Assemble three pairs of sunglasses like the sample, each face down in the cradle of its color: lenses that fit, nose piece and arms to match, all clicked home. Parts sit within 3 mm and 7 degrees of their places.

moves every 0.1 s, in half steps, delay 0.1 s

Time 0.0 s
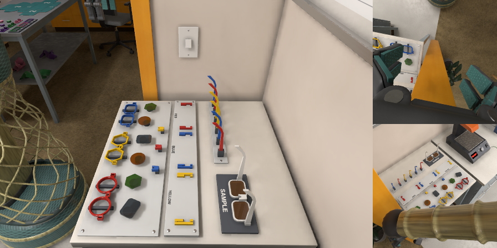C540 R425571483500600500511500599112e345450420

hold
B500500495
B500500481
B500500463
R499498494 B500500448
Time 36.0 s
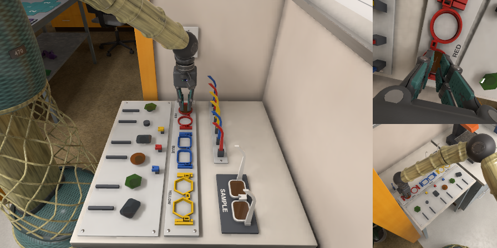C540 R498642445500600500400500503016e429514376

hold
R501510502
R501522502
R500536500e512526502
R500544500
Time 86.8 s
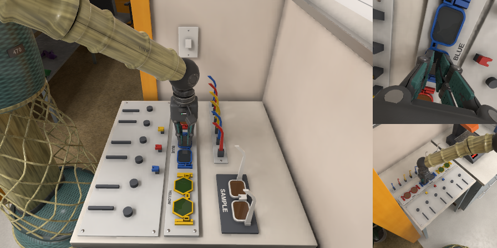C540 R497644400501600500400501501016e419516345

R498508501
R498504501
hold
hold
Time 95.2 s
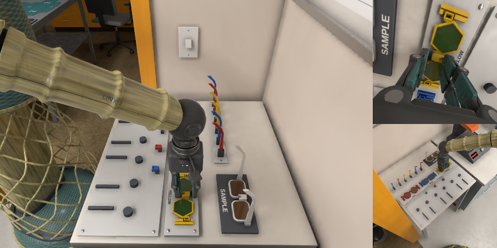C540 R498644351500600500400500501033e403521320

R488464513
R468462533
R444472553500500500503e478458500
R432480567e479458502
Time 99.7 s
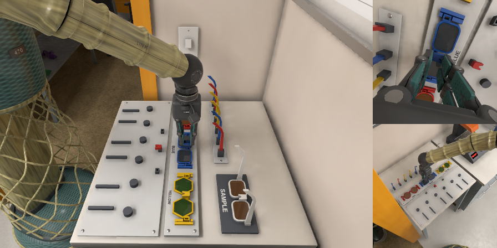C540 R499640396500600500400500502020e416514342

R498516501
R498510501
hold
R500502500
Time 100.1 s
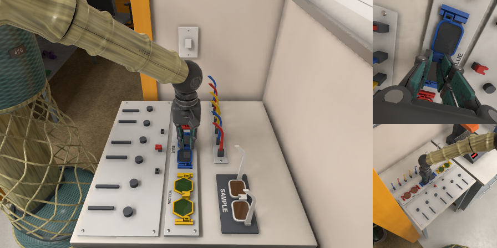C540 R499644396500600500400500501020e417516343

hold
R500504500
R500518500
R500532500
R500532500
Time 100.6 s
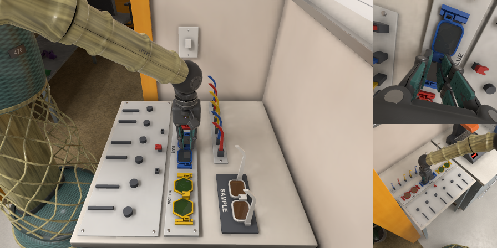C540 R499644396501600499400501501020e417516343

R500530500
R500512500
R499496498e494506485
R500492500
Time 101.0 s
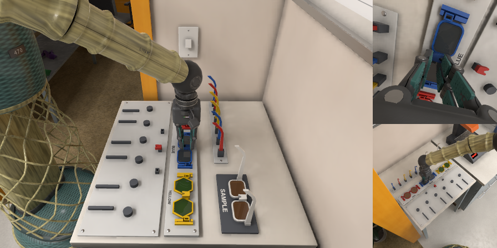C540 R499644396500600499400500501020e418515344

hold
hold
hold
R500500500
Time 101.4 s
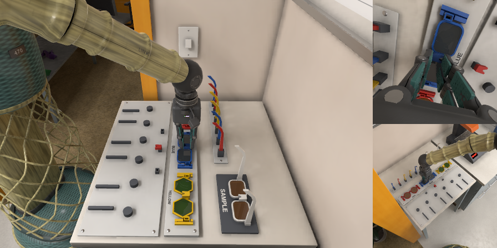C540 R499643396500600500400500501020e417516342

hold
hold
R498502501
R500506500500500500513
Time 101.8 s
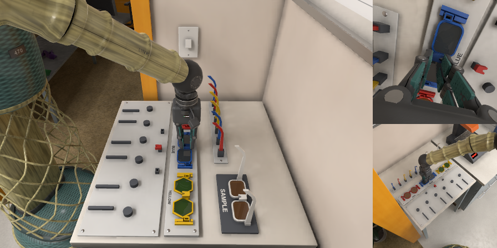C540 R499643396500600500400500501020e417516342

R500506500
hold
hold
hold
hold
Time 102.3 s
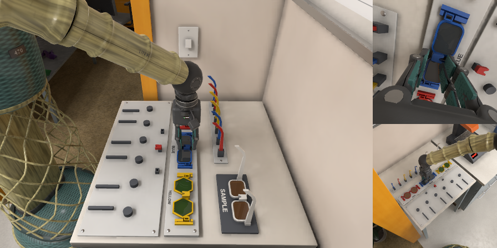C540 R499644396500600500400500501033e417516342

R494480500
R481462501500500500503
R447460502
R418470501e459450474
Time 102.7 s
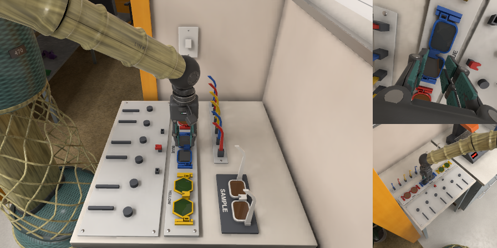C540 R496639396500600500400500501036e415513342

R409480500e459454474
R418492501e466464481
R447508502e483484490
R475520502
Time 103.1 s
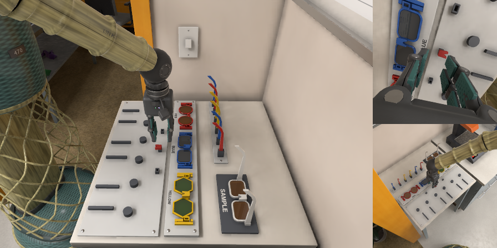C540 R478636396501600500400501501036e407502337

R492518501
hold
hold
R498498501
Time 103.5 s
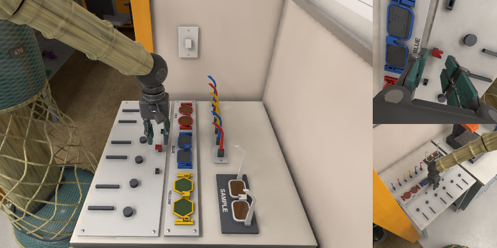C540 R476639396500600500400500501036e407503337

hold
hold
R500510500500500500496
R500522500
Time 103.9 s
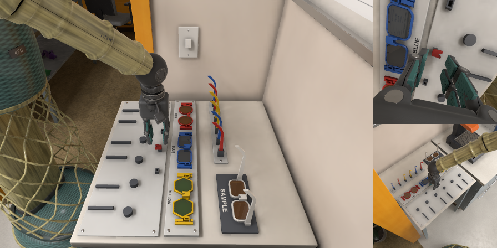C540 R476639396500600500400500501036e407503337

R501526502
R500522500
R500512500
R500504500
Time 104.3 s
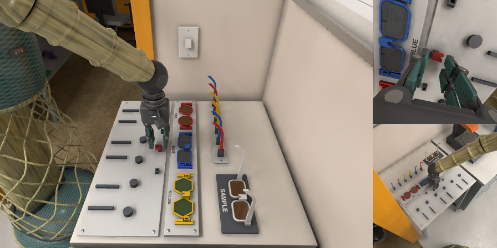C540 R476644396500600500400500501032e409505338

hold
hold
R498500501500500500468
hold
hold
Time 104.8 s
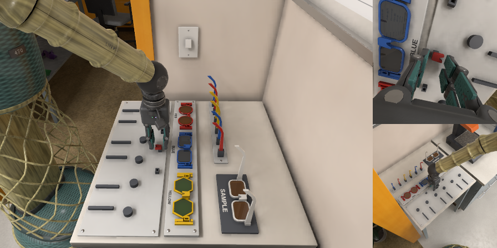C540 R476644396500600500400500501030e409505338

hold
hold
hold
R502482504
R506466510e492484501
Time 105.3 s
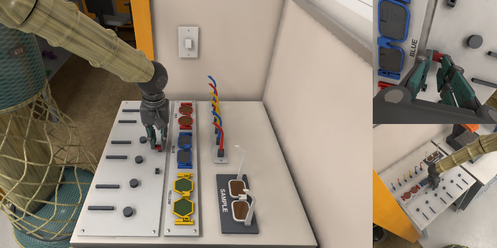C540 R476644396500600500400500501020e409505338

R518458534e504488516
R530464557e519494535
R540478577e534502555
R545494588e544512564
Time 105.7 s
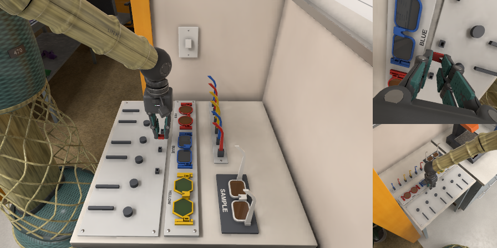C540 R480636403500600500400500501020e410503341

R545500589500502500500e545518568
R545500589e543522567
R545500588e541522568
R545500588e538522567
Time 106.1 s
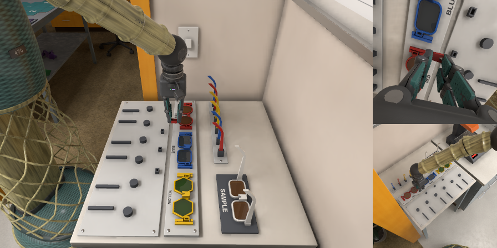C540 R490635422499600500400499502020e419507356

R540504577e531522561
R532506562e525522550
R518514538e517520532
R509520516e511516515
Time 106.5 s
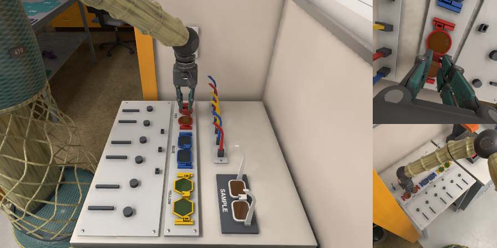C540 R498636438499600500400499502020e427512369

R503514503e506510504
R500504500
hold
hold
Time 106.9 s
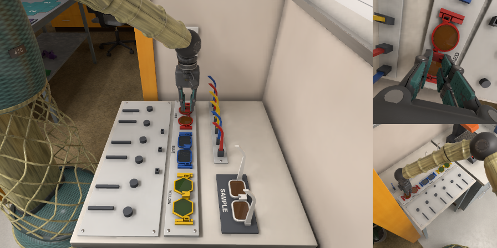C540 R500639440500600500400500502020e428514371

R500510500
R502522499500498500500
R502524499
R500516500
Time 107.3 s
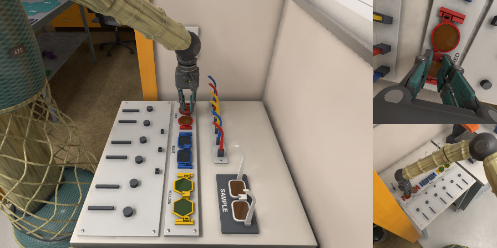C540 R499641440500600500400500501020e429515372

R499508503
hold
hold
R500518500
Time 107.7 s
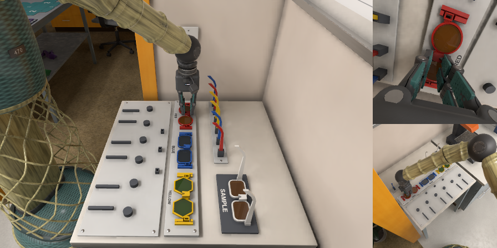C540 R500643440500600500400500501020e430516372

R500532500
R500534500
R500530500
R500512500
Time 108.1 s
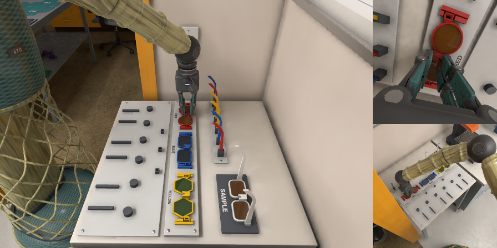C540 R500644440501600499400501501020e430517374

R500496500e496502484
R500492500e497502486
R498492501
hold
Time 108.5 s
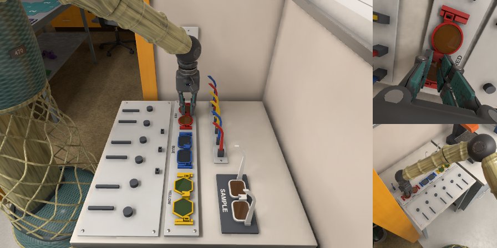C540 R500644440500600500400500501020e429517372

hold
hold
hold
hold
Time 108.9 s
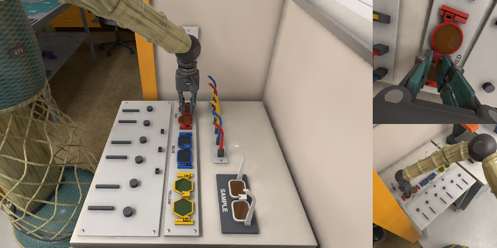C540 R500643440500600500400500501020e429516372

R500502500
R500506500500500500513
R500506500
hold
hold
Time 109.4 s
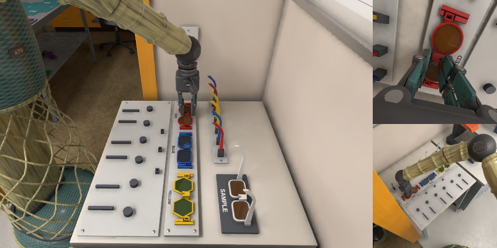C540 R500644440500600500400500501033e430517372

hold
hold
R500482500
R500462500500502500500
R499454498500512500500
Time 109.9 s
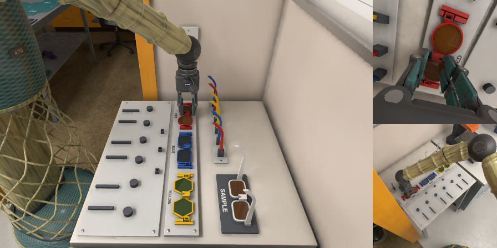C540 R500643440500600500400500501033e429516372

R497460497500522500500
R498468494500530500500e488474498
R498474496500536500500
R496476495500538500500
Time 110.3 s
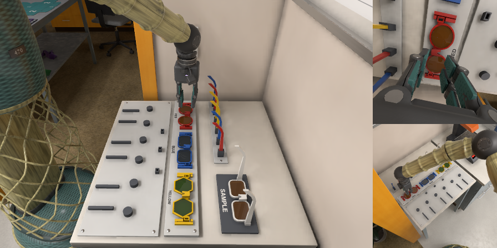C540 R499634440500600500401500515033e426509372

R496476495502536499497
R497478497502536499500
R498478494500536500500
R498478494500536500500e489474509
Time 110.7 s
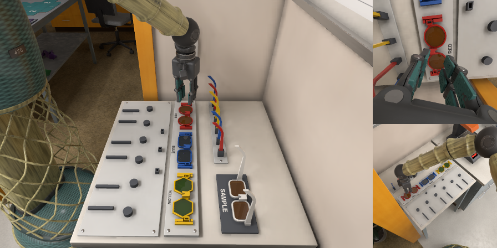C540 R499629439501600501409501542030e424503374

R497476497500538500500e488474507
R496476495500538500500
R496476495500536500500
R498476494500536500500
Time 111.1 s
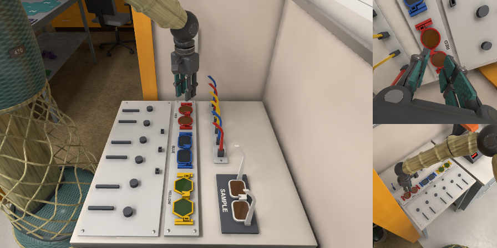C540 R498624438502600501425501566030e421497376

R497478497502536499497
R498476494502536499500
R497476493500536500500
R498476496500538500500e486476514
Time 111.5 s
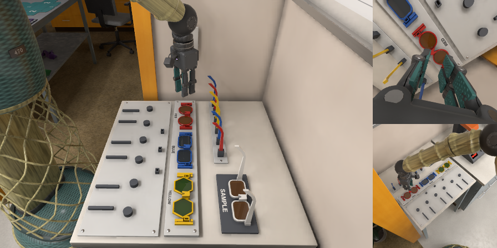C540 R497619436502600501446500584027e418490379

R498480496500538500500
R502482495500536500500
R503482497500536500500
R505482496500536500500
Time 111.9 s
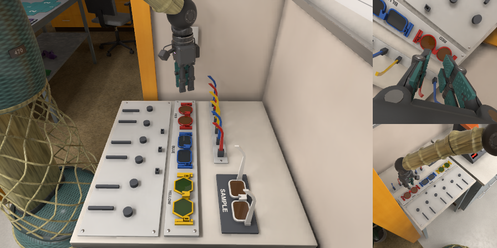C540 R497614435503600500472500596027e415485382

R510482494500536500500
R524480490502528499500
R546476485501520497500e507508501
R572482481500510500500e523532499
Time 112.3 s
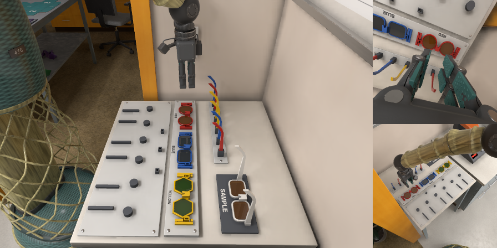C540 R500610434503600500497500600027e413482387

R592492482e539554501
R601500482e543566504
R596504482499500498500e542566509
R572520486e536562509
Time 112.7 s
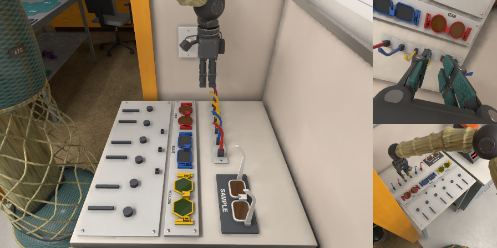C540 R519607430503600500502500600027e421492387

R546538492
R521556498
R506564500
R498566501
